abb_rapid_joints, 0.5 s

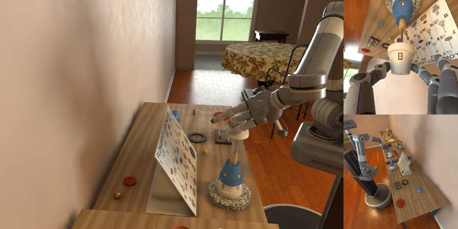R joints -47 11 38 108 -83 104 1, 318 383 350, 66 -29 -69, 41 91 0, 49, tips 0 -38 176, 30 94 176, 0 35 178, -30 99 175. Torso joints 644. Base. Camera 72 1185 759, 50 -75 -43, -83 -56 1
MoveAbsJ [-46.8,11.4,38.0,107.8,-82.6,103.7,1.2], vmax, fine, tool0;
g_MoveTo 49.2;
Set_thumb [0.0,-37.5,175.9];
Set_index [30.3,94.3,176.2];
Set_middle [0.0,35.0,177.9];
Set_ring [-30.3,99.5,174.7];
Set_torso [644.4];
Set_base [0.0,0.0,0.0];

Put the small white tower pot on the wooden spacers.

MoveAbsJ [-46.6,11.8,38.1,108.6,-82.2,102.6,2.5], vmax, fine, tool0;
g_MoveTo 34.3;
Set_thumb [0.0,-24.7,172.9];
Set_index [30.3,94.9,176.2];
Set_middle [0.0,17.1,173.2];
Set_ring [-30.3,99.1,174.9];
